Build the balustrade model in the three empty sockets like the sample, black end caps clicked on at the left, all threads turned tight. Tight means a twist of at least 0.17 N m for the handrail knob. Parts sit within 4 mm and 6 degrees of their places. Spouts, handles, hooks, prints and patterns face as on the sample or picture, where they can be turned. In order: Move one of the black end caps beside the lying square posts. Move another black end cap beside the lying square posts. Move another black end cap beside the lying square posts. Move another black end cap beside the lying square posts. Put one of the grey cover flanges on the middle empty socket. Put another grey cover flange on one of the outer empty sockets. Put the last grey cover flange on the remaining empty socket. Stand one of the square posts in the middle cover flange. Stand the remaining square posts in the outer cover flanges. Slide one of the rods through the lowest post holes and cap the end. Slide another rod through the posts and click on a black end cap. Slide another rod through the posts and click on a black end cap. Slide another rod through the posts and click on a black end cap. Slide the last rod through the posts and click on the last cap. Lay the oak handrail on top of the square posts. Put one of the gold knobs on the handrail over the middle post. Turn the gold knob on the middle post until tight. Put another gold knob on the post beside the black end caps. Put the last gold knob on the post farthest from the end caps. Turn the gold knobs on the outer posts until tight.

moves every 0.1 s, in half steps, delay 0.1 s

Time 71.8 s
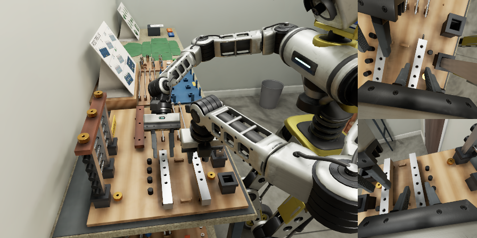C535 R489620380506571430401496487038e524569479 L514621379496597525599501513038e558565306

R500518500 L500518500
R500536500 L498536500
R500544498 L498544500
R498538498 L500540500
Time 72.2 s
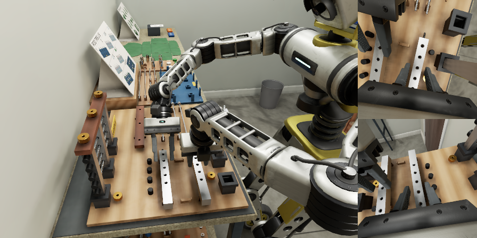C535 R489625380506571430401496487038e524571478 L514626379496597526599501513038e558567306

R500522500 L500524498
L500508500
R500500500
R500500500500500500462 L500500500500500500462
